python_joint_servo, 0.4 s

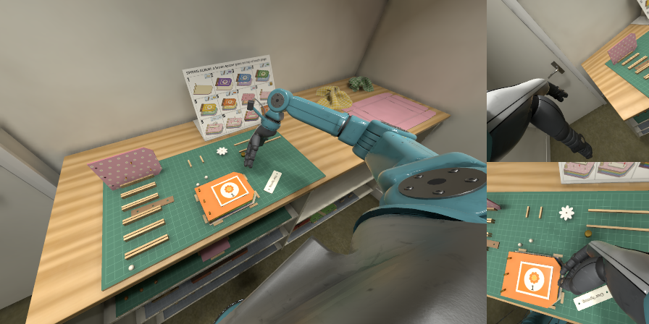R joints 47 60 -38 90 94 -87 60, 449 -304 86, -45 73 -52, 59 -19 -78, 6, tips 15 37 124, 21 58 126, 4 57 125. L joints 25 83 33 123 92 -104 30, 361 417 363, 0 0 -100, -100 0 0, 96, tips 15 12 123, 21 -106 124, 4 -106 125. Torso joints 287. Base. Head -37 47. Camera 140 -48 522, 54 -41 -73, -60 -80 0
right.servo_j([0.823, 1.054, -0.660, 1.569, 1.635, -1.510, 1.045])
right.gripper.move(0.006)
right.move_thumb(0.015, 0.037, 0.124)
right.move_index(0.021, 0.058, 0.126)
right.move_middle(0.004, 0.057, 0.125)
left.servo_j([0.443, 1.452, 0.573, 2.143, 1.598, -1.820, 0.523])
left.gripper.move(0.096)
left.move_thumb(0.015, 0.012, 0.123)
left.move_index(0.021, -0.106, 0.124)
left.move_middle(0.004, -0.106, 0.125)
torso.move(0.287)
base.move(0.000, 0.000, 0.000)
head.move(-0.644, 0.821)

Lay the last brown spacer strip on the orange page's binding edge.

right.servo_j([0.849, 1.049, -0.640, 1.570, 1.636, -1.525, 0.810])
